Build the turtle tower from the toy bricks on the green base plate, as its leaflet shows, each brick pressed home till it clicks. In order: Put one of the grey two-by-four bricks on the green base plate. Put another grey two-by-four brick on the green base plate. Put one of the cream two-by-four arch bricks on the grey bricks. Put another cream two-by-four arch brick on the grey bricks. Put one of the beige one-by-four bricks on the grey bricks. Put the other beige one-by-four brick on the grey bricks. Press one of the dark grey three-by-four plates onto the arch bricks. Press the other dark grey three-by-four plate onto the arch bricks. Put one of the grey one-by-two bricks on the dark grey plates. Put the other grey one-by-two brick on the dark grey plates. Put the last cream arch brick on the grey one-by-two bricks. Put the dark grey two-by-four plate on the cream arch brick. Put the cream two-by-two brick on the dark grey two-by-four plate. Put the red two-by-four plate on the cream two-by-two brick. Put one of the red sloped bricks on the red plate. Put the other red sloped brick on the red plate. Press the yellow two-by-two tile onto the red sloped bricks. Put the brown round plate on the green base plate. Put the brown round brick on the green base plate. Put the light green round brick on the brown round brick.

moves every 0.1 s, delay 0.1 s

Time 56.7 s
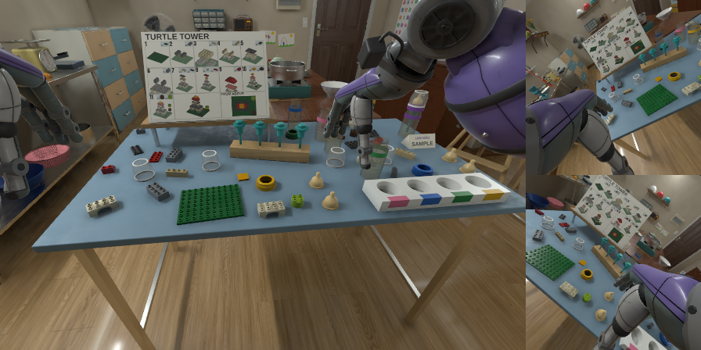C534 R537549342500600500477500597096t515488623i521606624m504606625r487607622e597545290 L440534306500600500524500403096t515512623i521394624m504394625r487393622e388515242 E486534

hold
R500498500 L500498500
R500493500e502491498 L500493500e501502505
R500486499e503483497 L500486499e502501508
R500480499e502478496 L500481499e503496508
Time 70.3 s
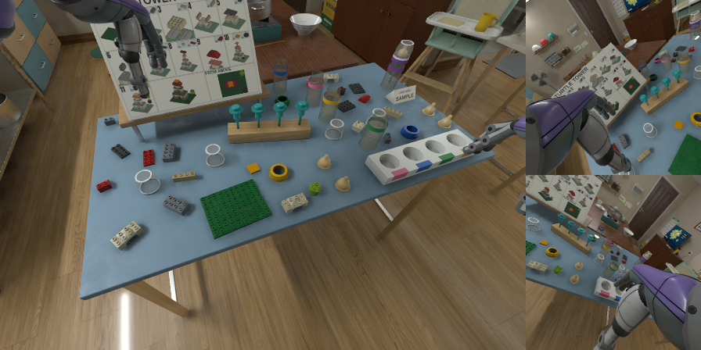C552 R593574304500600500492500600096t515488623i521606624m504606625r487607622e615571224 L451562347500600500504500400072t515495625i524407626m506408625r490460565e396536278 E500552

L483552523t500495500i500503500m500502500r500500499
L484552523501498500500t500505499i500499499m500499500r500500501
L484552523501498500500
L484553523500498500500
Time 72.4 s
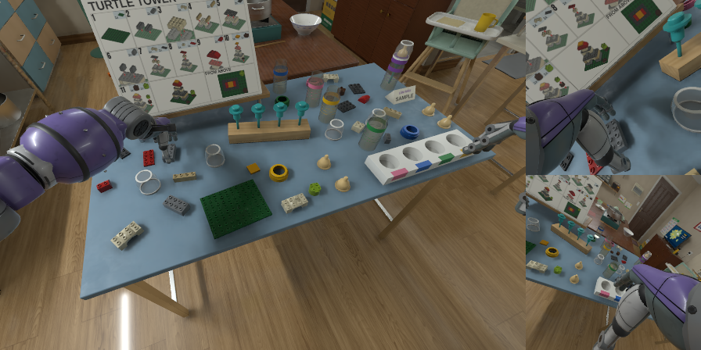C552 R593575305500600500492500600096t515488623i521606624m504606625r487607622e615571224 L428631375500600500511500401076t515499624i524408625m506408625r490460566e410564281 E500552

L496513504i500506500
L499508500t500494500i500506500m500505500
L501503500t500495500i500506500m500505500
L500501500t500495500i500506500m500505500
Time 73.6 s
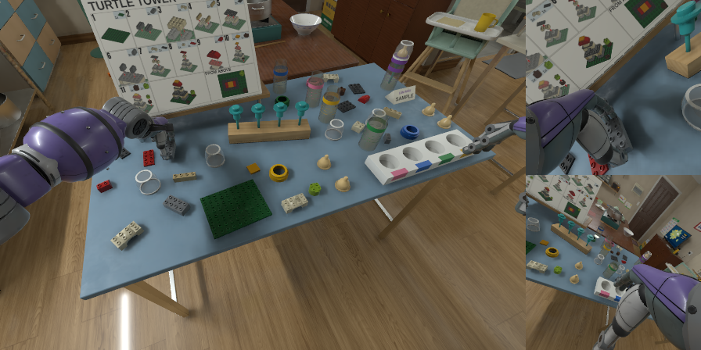C552 R593575305500600500492500600096t515488623i521606624m504606625r487607622e615571224 L430629374499600500511500401058t515490624i524416625m506416625r490459562e408564280 E500552

L512489490r500500497
L507493495
hold
L500500500r500499498
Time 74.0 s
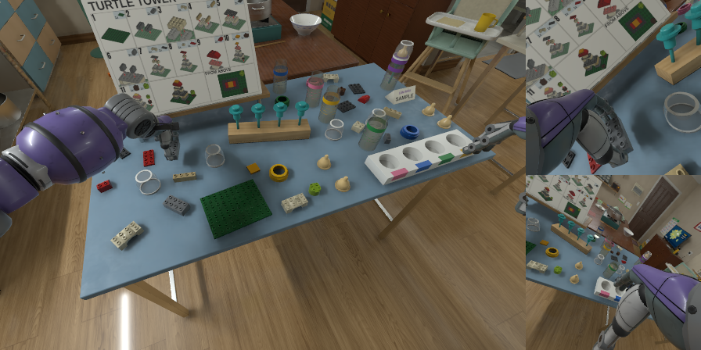C552 R593575305500600500492500600096t515488623i521606624m504606625r487607622e615571224 L434625371499600500511500401058t515490624i524417625m506416625r490459559e407563279 E500552

hold
L501498498
L507493491500498499500r500499498e493496497
L515487482500496499500e489495494
L524484470500493499500
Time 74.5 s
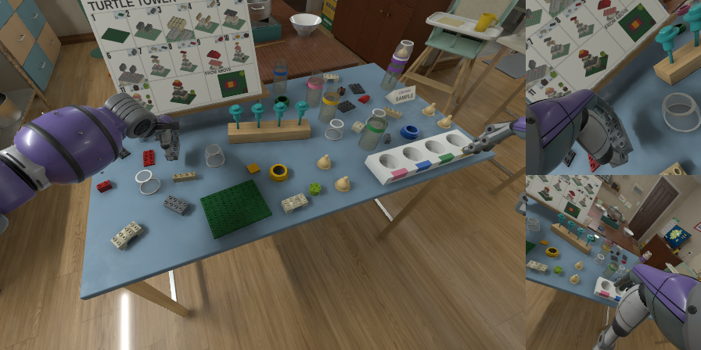C552 R593575305500600500492500600096t515488623i521606624m504606625r487607622e615571224 L436623368500600500513500401058t515490624i524417625m506416625r490458556e404562277 E500552

L532485460499492499500
L536489455499491499500
L538493454499491499500
L538498453499491500500
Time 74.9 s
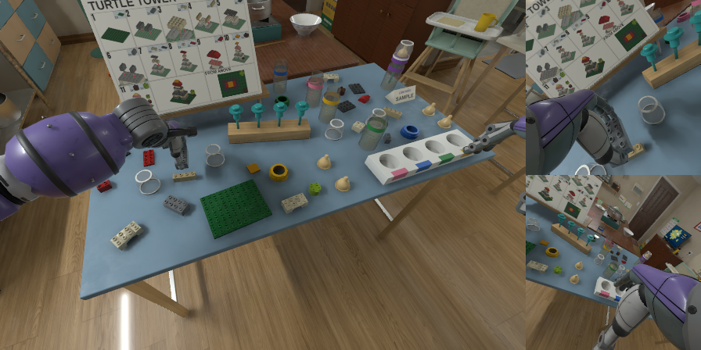C552 R593574305500600500492500600096t515488623i521606624m504606625r487607622e615571224 L449617352501600500525500403058t515490624i523417625m506416625r490458556e401564273 E500552

L538501452499491500500e510513500
L538504453499491499500e514515502
L537507455500491499500e518519502
L529513465499492499500e519520501
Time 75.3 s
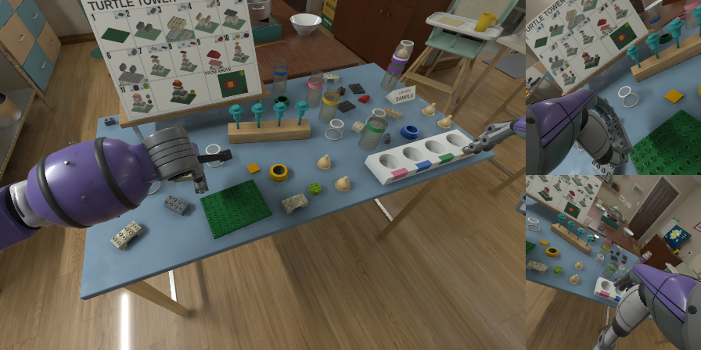C552 R593575305500600500492500600096t515488623i521606624m504606625r487607622e615571224 L464618332502600501537500407058t515490624i523417625m506416625r490458556e406571273 E500552

L521518475499494500500
L510519488499497500500
L503516495
L500508499
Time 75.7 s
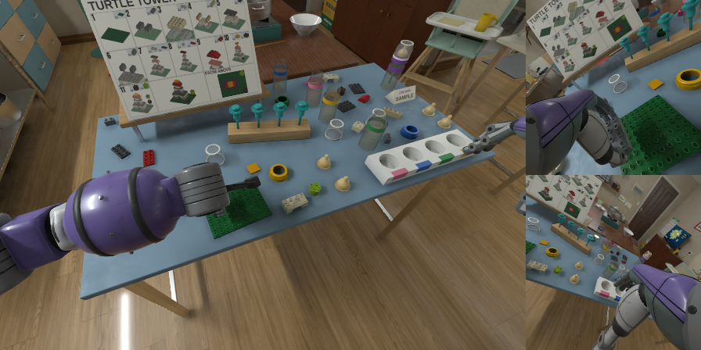C552 R593574305500600500492500600096t515488623i521606624m504606625r487607622e615571224 L472625323503600500544499410058t515490624i523417625m506416625r490458556e411576272 E500552

L500503500
hold
hold
L499506501500500501500
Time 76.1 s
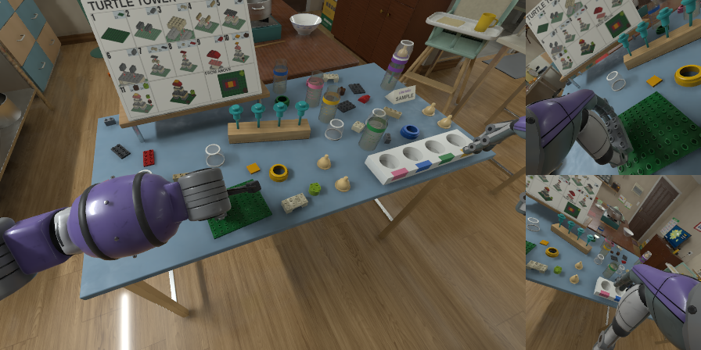C552 R593574305500600500492500600096t515488623i521606624m504606625r487607622e615571224 L472626323503600500544499410058t515490624i523417625m506416625r490458556e411577271 E500552

L499511501
L499513500
L500510500
L500508500
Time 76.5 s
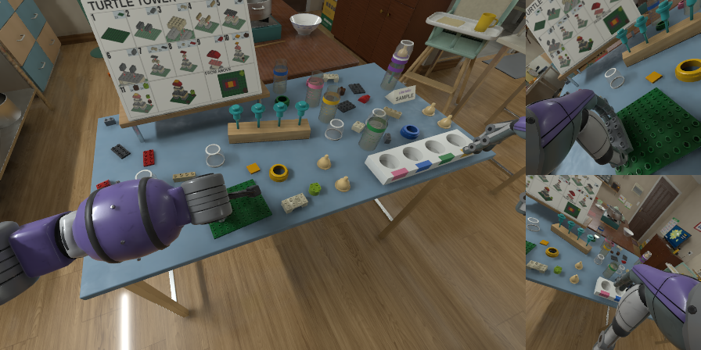C552 R593574305500600500492500600096t515488623i521606624m504606625r487607622e615571224 L471631323502600500544499410058t515490624i523417625m506416625r490458556e412578271 E500552

L500506500
hold
L500501500
Li500510499m499509499r500499500
hold
L500502500t502476496i500512499m499510498
L501504500t503468494i499516499m500515498
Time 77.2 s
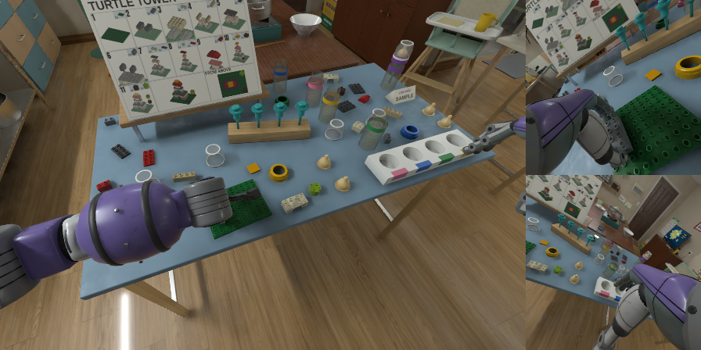C552 R593574305500600500492500600096t515488623i521606624m504606625r487607622e615571225 L471632323502600500544499410058t515490624i524417625m506416625r490457556e412579270 E500552

L501507500t503467493i499517498m500515497
L501509499t503466493m500516497
L501512499i499517498
L501514498
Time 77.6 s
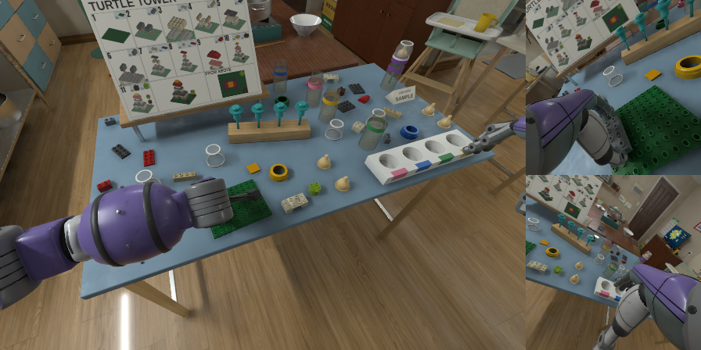C552 R593575305500600500492500600096t515488623i521606624m504606625r487607622e615571225 L471633324502600501544500410057t515490624i524417625m506417625r490457556e412579270 E500552

L500515497
L500515497e501502500
L500513498
L500506499
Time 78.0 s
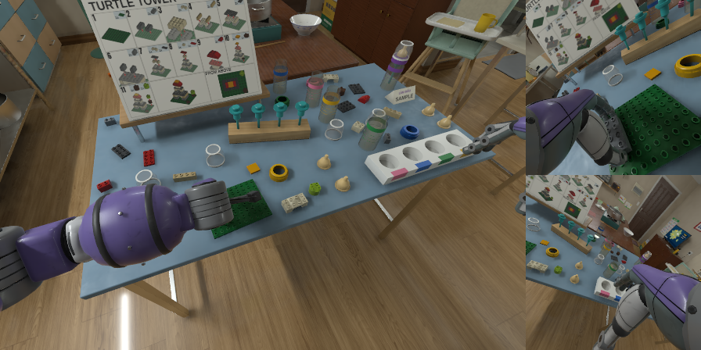C552 R593574305500600500492500600096t515488623i521606624m504606625r487607622e615571225 L471634324502600501544500410057t514490624i524417625m506417624r490457556e412579271 E500552

L500500500
L500500500
L500500500
hold
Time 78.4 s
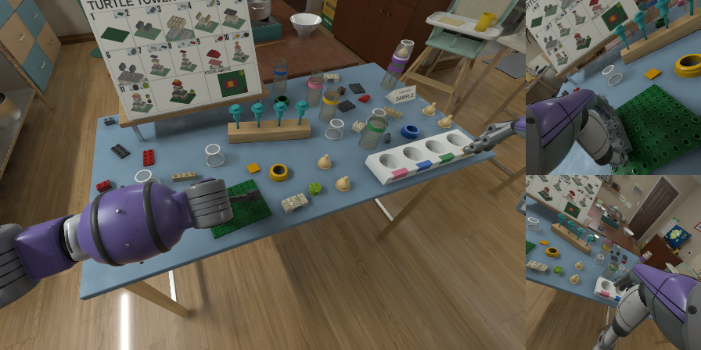C552 R593574304500600500492500600096t515488623i521606624m504606625r487607622e615571225 L471633323502600500544500410057t515490624i524417625m506417625r490457556e412579270 E500552

hold
L500500500t501474496i499513499m500512498
Lt500491500i499504500m500504500
L500499500t500501500i500499500m500499500
Lt500501500i500499500m500499500
L500499500t500501500i500498500m500498500
L500497500t500501500i500498500m500498500
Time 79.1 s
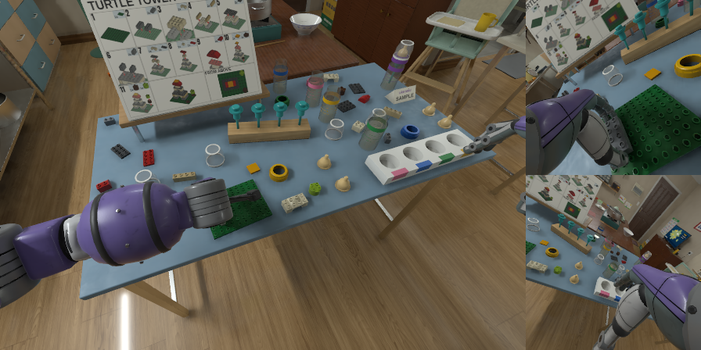C552 R593574304500600500492500600096t515488623i521606624m504606625r487607622e615571224 L471633323502600500544499410062t515493624i524415625m506415625r490457556e412579270 E500552

L500490500t500506500i500494500m500494500r500501502
L498482500500502501500t500497500i500503500m500503500r500503511
L491477502500511501500t500493500i500505500m500505500r500503510
L482477504500521501500t500488500i499511500m500511500
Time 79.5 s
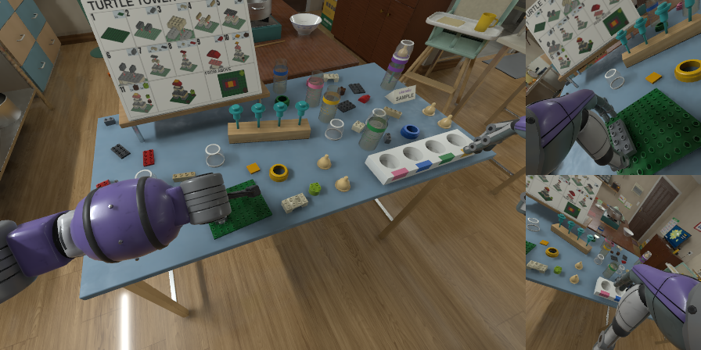C552 R593574304500600500492500600096t515488623i521606624m504606625r487607622e615571224 L469625324501600500534500406058t515490624i524417625m506417625r490460565e408575271 E500552

L474482504499527500500t501489500i499505500m500505500r500500501e459467485
L471486504500528500500t500499500i500502500m500501500r500500501e459464481
L468492505500527500500t500498500i500502500m500502500
L468498505500527500500t500492499i500506500m500506499r500500499
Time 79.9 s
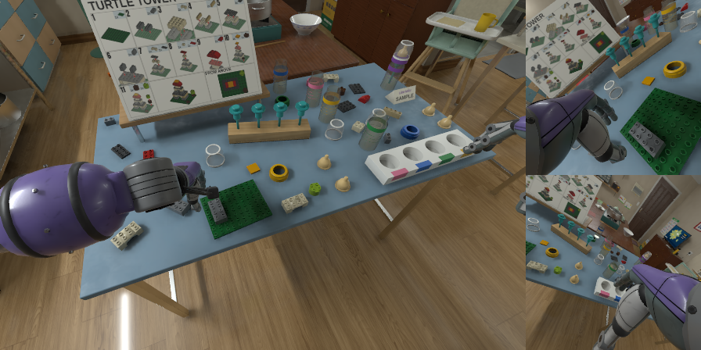C552 R593574305500600500492500600096t515488623i521606624m504606625r487607622e615571224 L458620325500600500499500400049t515485625i524421625m506420625r490460566e392562263 E500552

L469504505500527500500t500499500i500502500m500502500r500499500
L469509505500527500500t500495500i500503500m500503500
L475512504500522499500t500504500i500498500m500499501r500500501
L482511504500517499500
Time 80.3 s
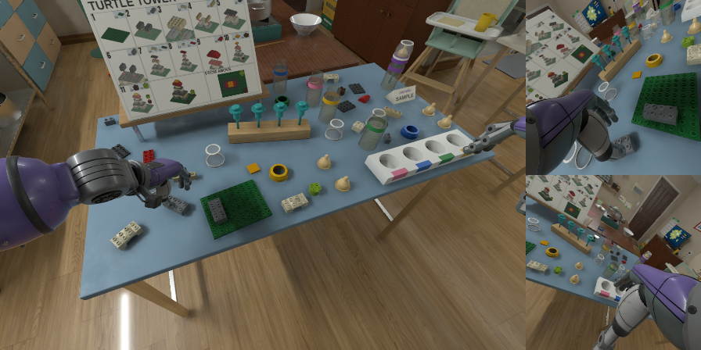C552 R593574305500600500492500600096t515488623i521606624m504606625r487607622e615571224 L445624328500600500460500408041t515481624i524424625m506424625r490459566e384553256 E500552

L489507502500510500500
L496502501
hold
hold
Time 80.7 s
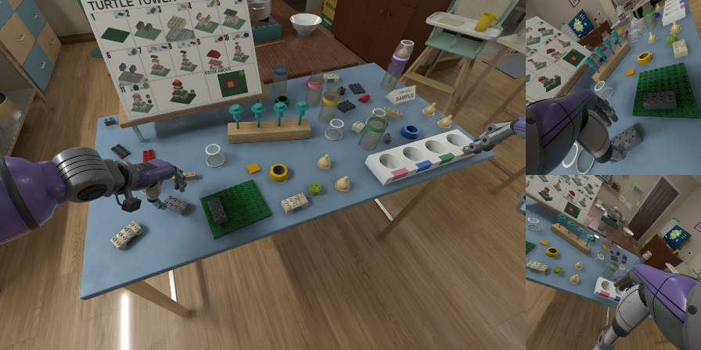C552 R593574305500600500492500600096t515488623i521606624m504606625r487607622e615571224 L443625328500600500455500411045t515483624i524423625m506424626r490460566e384552255 E500552

hold
L499507500
L498515501
L498519500500501499500
L499517500t500497500i500503500m500503500
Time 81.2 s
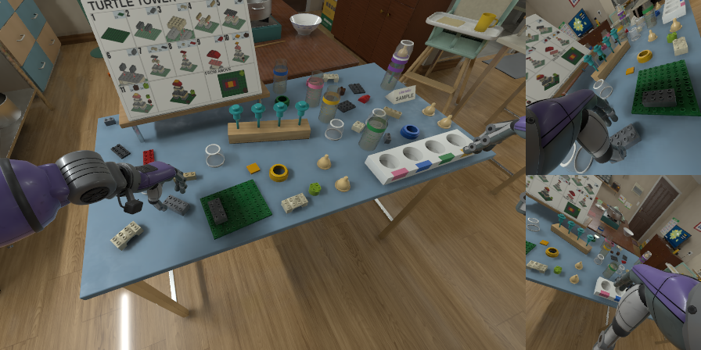C552 R593574305500600500492500600096t515488623i521606624m504606625r487607622e615571224 L443630328500600500455500411045t515483624i524423625m506424626r490460566e384554255 E500552

L500514500t500495500i500505500m500506500
L500511500t500495500i500505500
L500506500t500496500i500505500m500506500
Lt500496500i500505500m500506500
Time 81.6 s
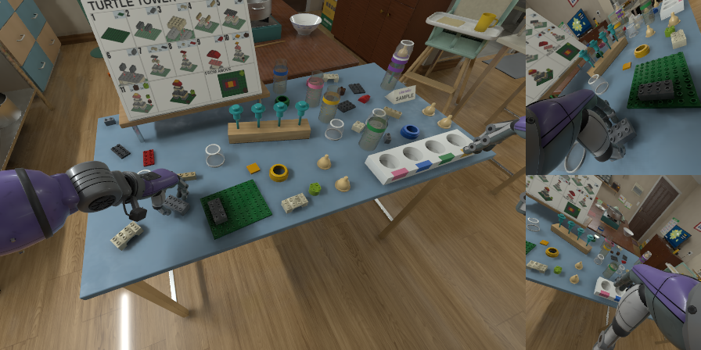C552 R593574305500600500492500600096t515488623i521606624m504606625r487607622e615571224 L443634328501600500454500411035t515479624i524428625m506429626r490460566e385556256 E500552

L500500500i500505500m500506500
Lt500496500i500505500m500506500
L500498500t500501500i500505500m500501499
L500495500t500497500i500502500m500503499
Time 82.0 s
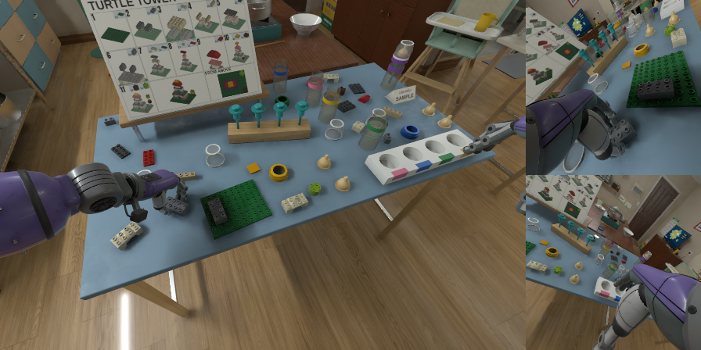C552 R593574305500600500492500600096t515488623i521606624m504606625r487607622e615571224 L443634328501600500454500411029t515478625i524433626m506434626r490460566e385556256 E500552

L500491500t501489498i499504499m500505498r500500498
L500487500t501481495i499506498m500508497r500500497
L500484500t501479494i499508497m500509496
L500484500t501480495i499510497m500511496r500500497
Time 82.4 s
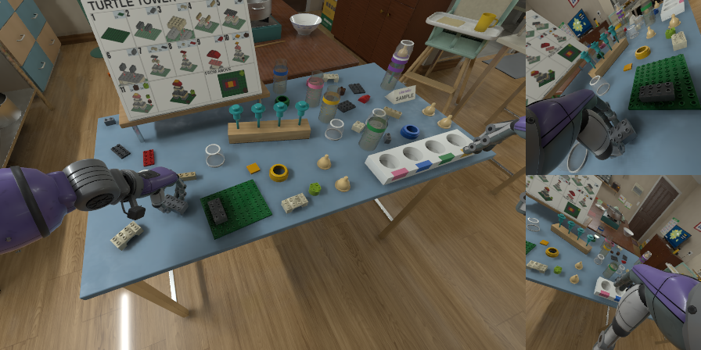C552 R593574305500600500492500600096t515488623i521606624m504606625r487607622e615571224 L443630328501600500454500411027t515476624i523434626m506435626r490460564e384554255 E500552

L500490500r500500497
hold
Lr500500497
hold
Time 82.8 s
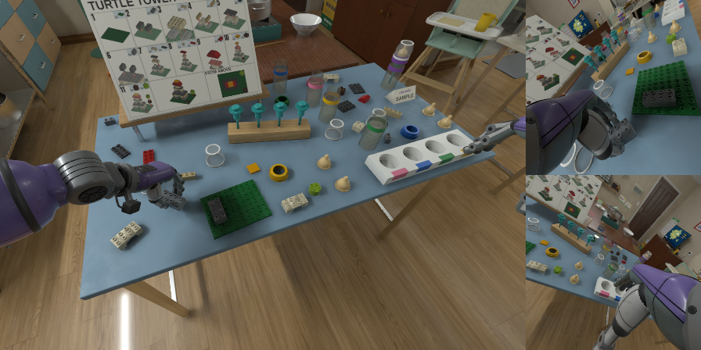C552 R593574305500600500492500600096t515488623i521606624m504606625r487607622e615571224 L443627328501600500454500411026t515476624i524434625m507435626r490460560e384553255 E500552

L502499500i499509498r500499497
L510493501500505500500e502496506
L521487502500510500500e504495512
L535483502500516500500t502480495r500499498
L547483502499521500500
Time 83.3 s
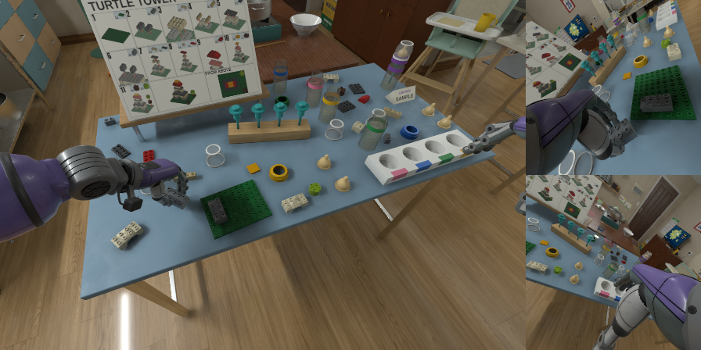C552 R593575305500600500492500600096t515488623i521606624m504606625r487607622e615571224 L449623329500600500446500416026t515476624i524434626m507435626r490459558e386552259 E500552

L553487503499523500500
L555494503500523500500
L556500503500523500500
L553504502500522500500e533506534
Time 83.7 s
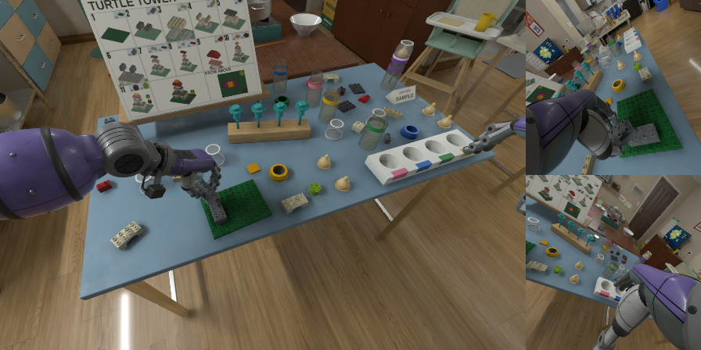C552 R593574305500600500492500600096t515488623i521606624m504606625r487607622e615571224 L474619330500600499419499442026t516476624i524434626m507435626r490458556e396555273 E500552

L541510501500519500500
L526515501500514500500
L511517500
L504514500500502500500
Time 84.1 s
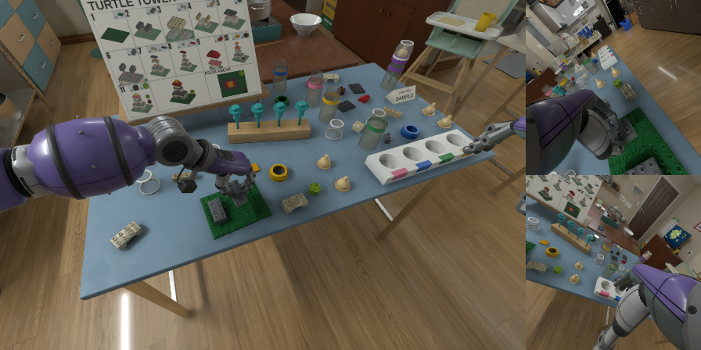C552 R593574305500600500492500600096t515488623i521606624m504606625r487607622e615571224 L487624330499600499409499460026t516476624i524434626m507435626r490458556e406558281 E500552

L500507500
hold
hold
hold
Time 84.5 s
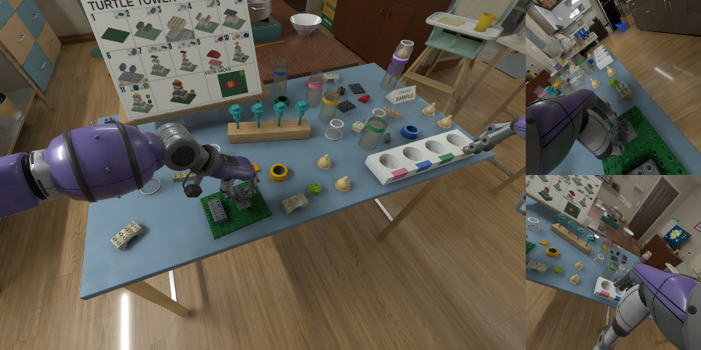C552 R593574305500600500492500600096t515488623i521606624m504606625r487607622e615571224 L487626330499600499408499460026t516476624i524434626m507435626r490458556e406559281 E500552

L498506500499500499500
L498511501499501498500
L498512500499501498500
L499509500
L500508500
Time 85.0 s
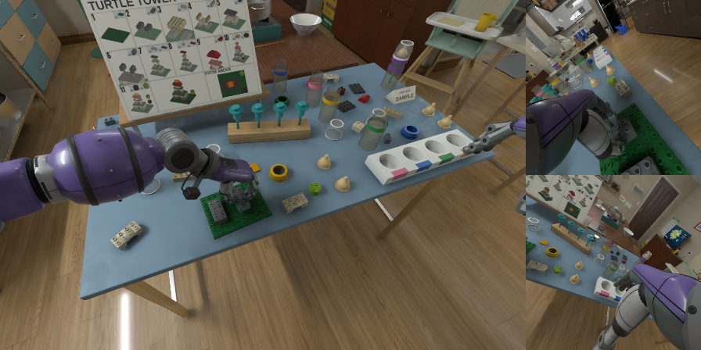C552 R593574305500600500492500600096t515488623i521606624m504606625r487607622e615571224 L486631330502600497408500461026t516476624i524434626m507435626r490458556e407561280 E500552

L500507500
hold
hold
L499504500t502477493i498511496m499512495r500499500
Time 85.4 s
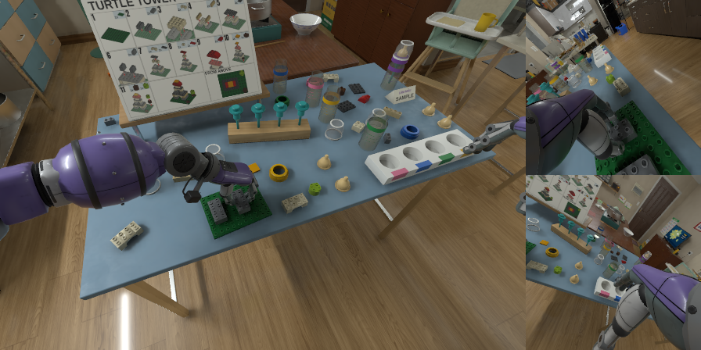C552 R593574305500600500492500600096t515488623i521606624m504606625r487607622e615571224 L486632330502600498408501461026t516476624i524434626m507435626r490458556e407562280 E500552

L499507499t503469490i498515495m499515494
L499510499t503468489m499516494
L498512499
L497514499
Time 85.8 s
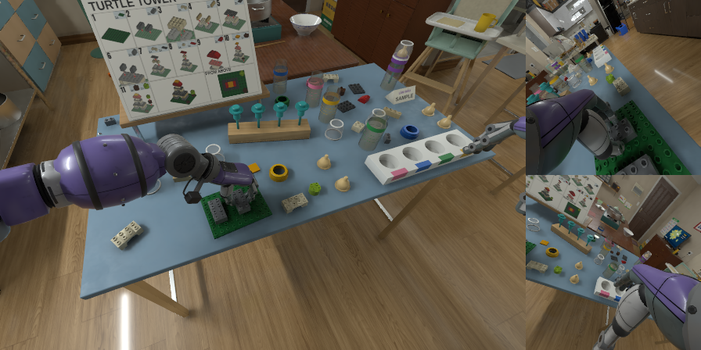C552 R593574305500600500492500600096t515488623i521606624m504606625r487607622e615571225 L486633331502600498408501461025t516476624i524435625m507436625r490457556e408563280 E500552

L497517498m498516493
Lt502469489
L497513498
L498507499
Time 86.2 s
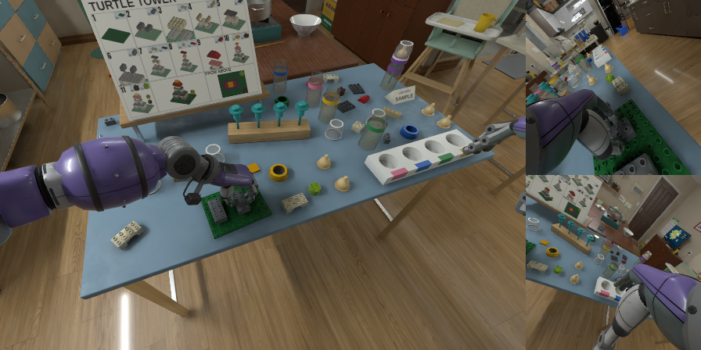C552 R593575305500600500492500600096t515488623i521606624m504606625r487607622e615571225 L486634331502600498408502461025t515476624i524435625m505436625r490457556e408563280 E500552

L499501500
L499501500499500501500
L499501500
hold
hold
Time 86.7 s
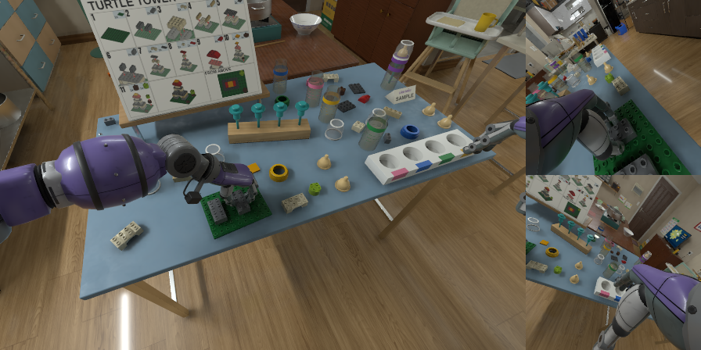C552 R593574305500600500492500600096t515488623i521606624m504606625r487607622e615571224 L486633330501600497408500461026t515476624i523435625m505436625r490457556e408563280 E500552

L500501500t502475493i498511497m500512496
L500500500t501491498i499504499m500504499
Lt500501500i500499500m500499500
L500500500t500501500
Lt500502500i500498500m500498500
L500498500t500502500i500498500m500498500
L500492500t500505500i500494500m500493500r500501501
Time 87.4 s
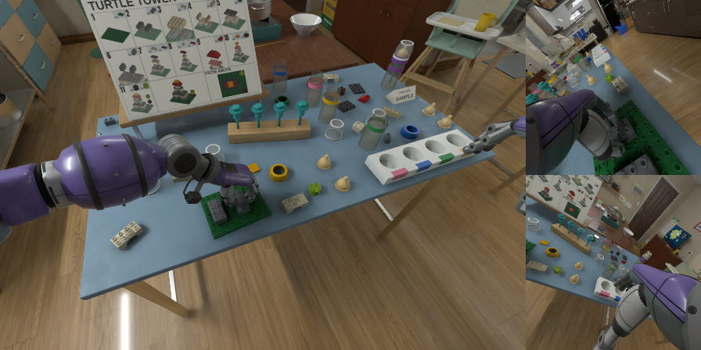C552 R593574305500600500492500600096t515488623i521606624m504606625r487607622e615571224 L486633330501600497408500461031t515479624i523433625m505433625r490457556e408562280 E500552

L501484500i500493500m500492500r500501505
L507478500t500502500i500494500r500501505
L513474500m501496500r500501505e502488508
L517477500r500501505e506489510
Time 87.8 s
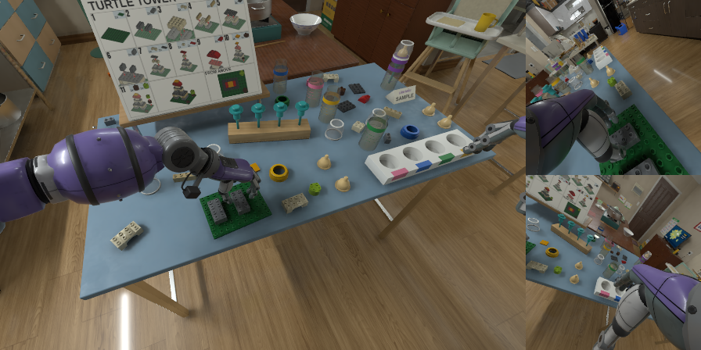C552 R593574305500600500492500600096t515488623i521606624m504606625r487607622e615571224 L488626330501600497408500461042t515483624i524426625m505426626r490458561e407559281 E500552

L517483500r500501504
L511492500r500501503
hold
hold
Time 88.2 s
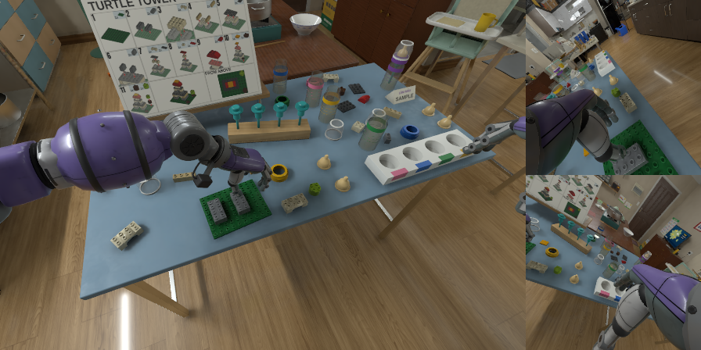C552 R593575305500600500492500600096t515488623i521606624m504606625r487607622e615571224 L493620330501600497408500461042t515482624i524425625m506424625r490460565e409557284 E500552

Lr500500501
Li500499500
Lt500503501i500495501m500505498
Lt500512502i497485502m499518488
Lt500522500i496476500m499530468
Lt500525498i494478498m500526458
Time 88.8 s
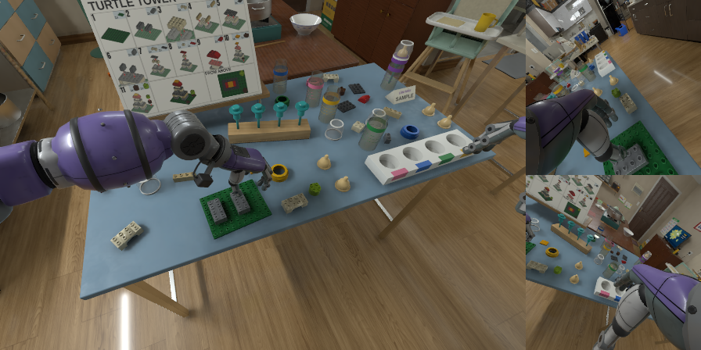C552 R593575305500600500492500600096t515488623i521606624m504606625r487607622e615571224 L493620330501600497408500461049t515489626i522415627m506436618r490460566e409557284 E500552

Lt500519497i494484497m501514463
Lm501503484
Lm500501494
Lm500500496
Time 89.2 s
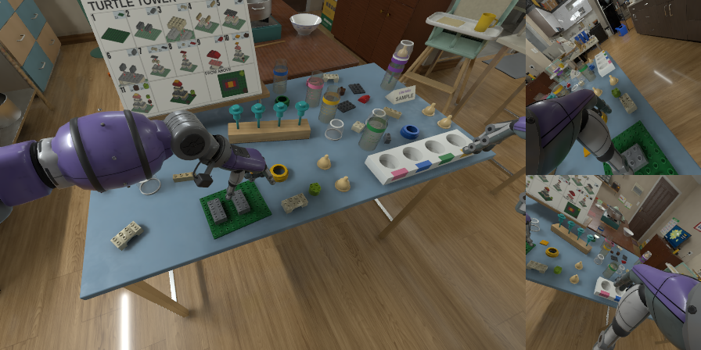C552 R593575305500600500492500600096t515488623i521606624m504606625r487607622e615571224 L493620330501600497408500461070t515512623i516396624m506457578r490460566e409557284 E500552

L502500500t500498501i499502501
L510501500t500492501i499508501
L521502500t500489501i500505501
L535503499501499500500t500494501i500506500
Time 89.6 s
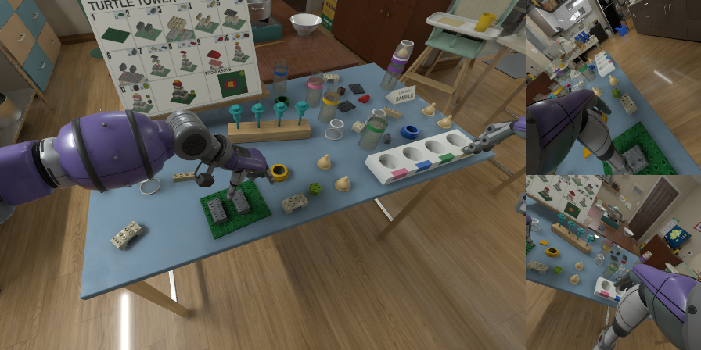C552 R593575305500600500492500600096t515488623i521606624m504606625r487607622e615571224 L496620330501600497408500461064t515509624i515402626m506457574r490460566e413558286 E500552

L544504499i500504500
L547506499502499501500
L545508500i500501500e537507513
L533509499501499500500t500500499e528505508
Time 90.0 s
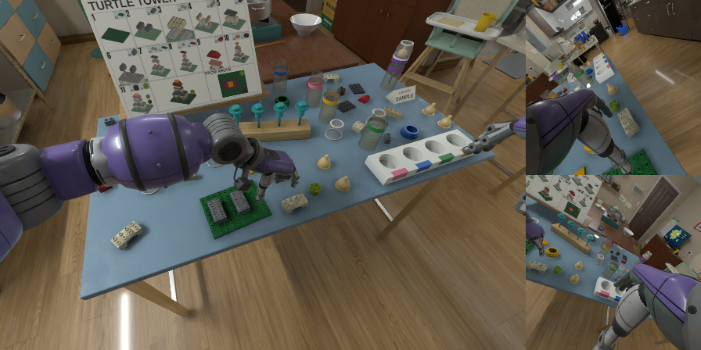C552 R593575305500600500492500600096t515488623i521606624m504606625r487607622e615571224 L514622330500600499408500460056t515503625i515406626m506457574r490460566e427562291 E500552

L521508500501499500500t500497500
L510505500t499500500
Lt500496501i500506501m500500499r500500499
Lt500499500i500500499m500500501r500501500
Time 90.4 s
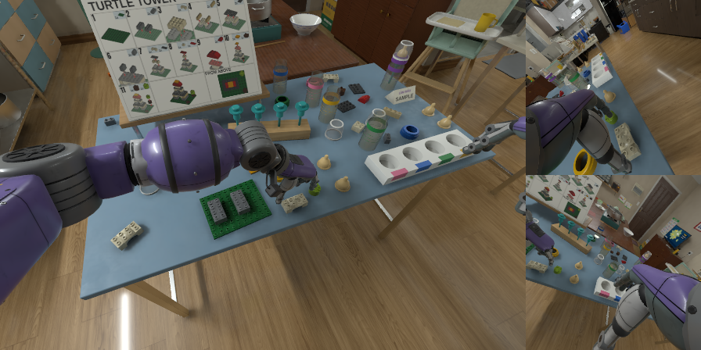C552 R593575305500600500492500600096t515488623i521606624m504606625r487607622e615571224 L522625330500600500409500459056t515502625i515406626m506457574r490460566e433563292 E500552

Lt500498500i500502500m500499500r500500499
L500502500t500502499i500498499m500500501r500500501
L499508500i500500501
L498514500t500497501i500505501m500500499r500500499
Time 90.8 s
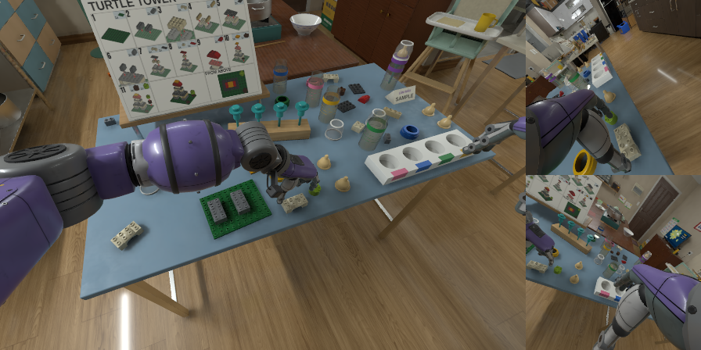C552 R593575305500600500492500600096t515488623i521606624m504606625r487607622e615571224 L522626330500600500409500459054t515501625i515408625m506456574r490460566e433564292 E500552

L498517500500501500500t500498500i500499500m500500499r500500499
L499517500i500500499m500500499r500500499
L500514500t500499499i500501499m500500501r500500501
L500510500t500497500i500504500
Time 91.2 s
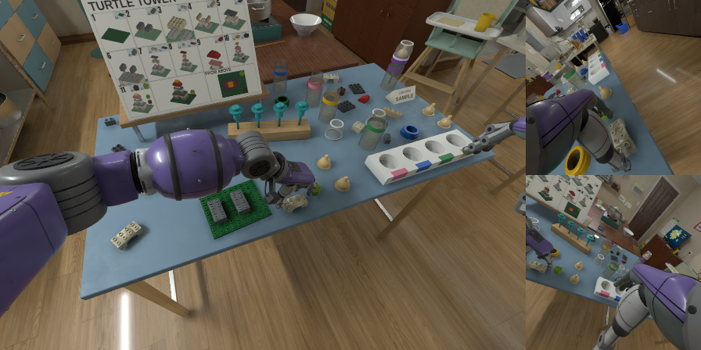C552 R593575305500600500492500600096t515488623i521606624m504606625r487607622e615571224 L522633330500600500408500460051t515499625i515409625m506456574r490460565e434567291 E500552

L500505500t500496500i500506500
Lt500495500i500506500
L500501500i500505500
Lt500496500i500505500
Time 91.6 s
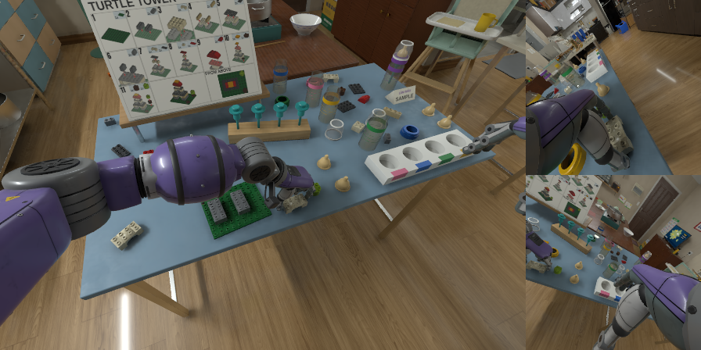C552 R593575305500600500492500600096t515488623i521606624m504606625r487607622e615571224 L522635330500600500409500460044t515495625i515416625m506456575r490460566e434568290 E500552

L500498500t500496500i500505500
L500495500t500499500i500501500
L500490500t500492500i501507500m500500498r500500499
L500487500t500485500i501515499m500500497r500500497
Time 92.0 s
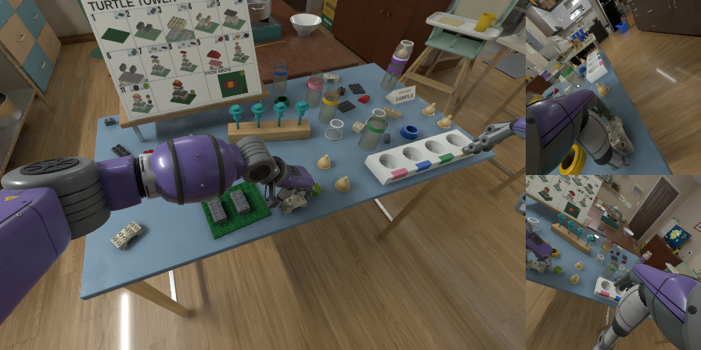C552 R593575305500600500492500600096t515488623i521606624m504606625r487607622e615571224 L522634330500600500409500460042t515494624i515418625m506456575r490460566e434567291 E500552

L500484501t501480499i502519498
L500484500m500500497r500500497
L500489500t501480498i502519497m500500497r500500497
Lm500500497
